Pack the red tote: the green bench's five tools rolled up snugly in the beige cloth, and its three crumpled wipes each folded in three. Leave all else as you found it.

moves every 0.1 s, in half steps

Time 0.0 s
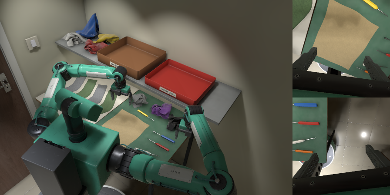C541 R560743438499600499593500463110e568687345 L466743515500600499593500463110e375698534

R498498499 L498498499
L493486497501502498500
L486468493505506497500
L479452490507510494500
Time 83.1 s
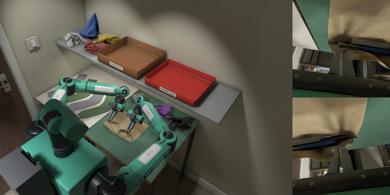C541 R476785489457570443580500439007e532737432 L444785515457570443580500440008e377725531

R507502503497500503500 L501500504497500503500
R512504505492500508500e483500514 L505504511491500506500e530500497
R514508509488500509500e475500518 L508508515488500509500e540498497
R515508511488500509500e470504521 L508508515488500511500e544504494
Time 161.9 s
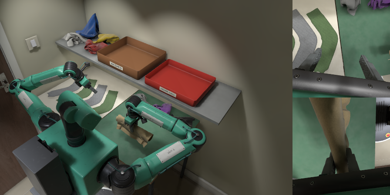C541 R488761471500600500439500421024e564721423 L419729533544585528557497418096e310721517

R545480463 L525440494513518476500
R543480463e528480446 L523444493513518478505
R541482466e526480447 L522448491514518480500
R540486468e523492449 L522450491514516480505
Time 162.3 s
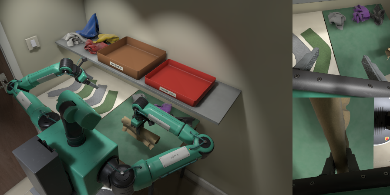C541 R497757464500600500439500421024e571718411 L424717532561574529545497411106e309720515

R538488469e520496452 L522456491512514483500
R535488473 L521460493510514483504
R533490476 L519464492508514484500
R527492477 L514470490507510488500
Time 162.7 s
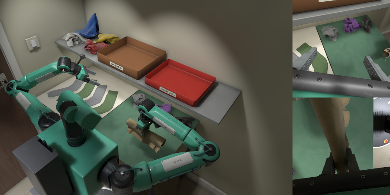C541 R504755459500600500439500421024e575717401 L428709531572564527535499406110e308719514

R517494486 L509480494504506493500
hold
hold
hold
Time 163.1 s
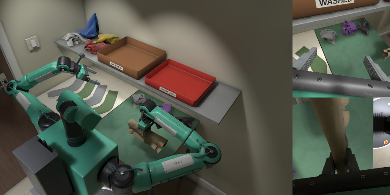C541 R506755458500600500439500421024e575717399 L429707531574562526534500406110e308719514

R499498496
hold
hold
L499498494
hold
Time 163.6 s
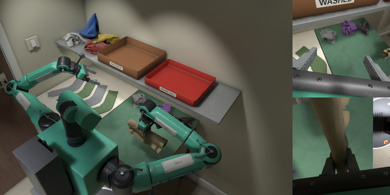C541 R506755458500600500439500421024e575717399 L429708530574562526534500406110e308719514

L501498496
hold
hold
hold
R500496498 L499496496
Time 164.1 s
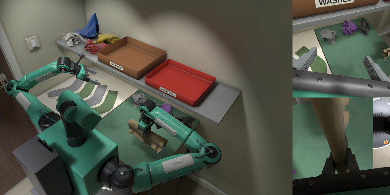C541 R506755458500600500439500421024e575717399 L429708530574562526534500406110e308719514

R500490498 L499492496e500494498
R501484498e500484498 L500484498e500484500
R501476498e501476498 L500474498e502476501
R499470496e500472500 L501468496e502470501
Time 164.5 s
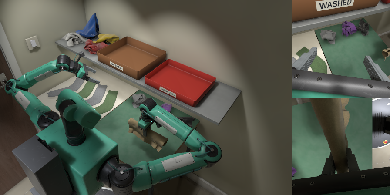C541 R506752458500600500439500421024e575714398 L429704530574562526534500406110e308716514

R499464496e500466500 L501464496e503466503
R500456498e500462500 L499456496e505464505
R501452498e500462500 L500454498e508464508
R500458498e500464500 L500458498e504464507
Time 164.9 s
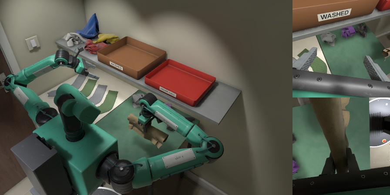C541 R506743458500600500439500421024e575706398 L429695530574562526534500406110e308709515

R500460498e500464500 L501460498e503462503
R499462496e500466500 L501462496e500464502
R499466496e500468500 L499464496e500468502
R500466498e500468500 L499466496e500468502
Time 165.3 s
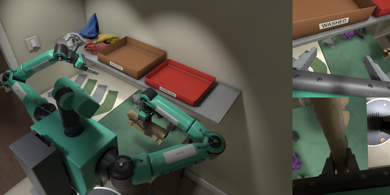C541 R506735458500600500439500421023e575698399 L429688530574562526534500406110e308701515

R501464498e500468500 L500466498e502466501
R501464498e500468500 L501464496e502466501
R499466496e500470500 L501466496e501466504
R499466496e500468500 L501464496e500466502
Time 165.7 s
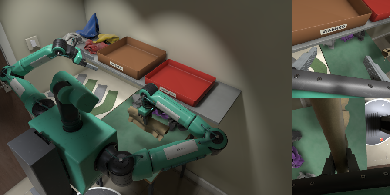C541 R506728458500600500439500421023e575691399 L429680530574562526534500406110e308694515

R500464498e500466500 L500464498e501464504
R501462498e500464500 L500460498e500464502
R501456496e500460500 L499458496e503460503
R499456496e500460500 L499456496e500458502
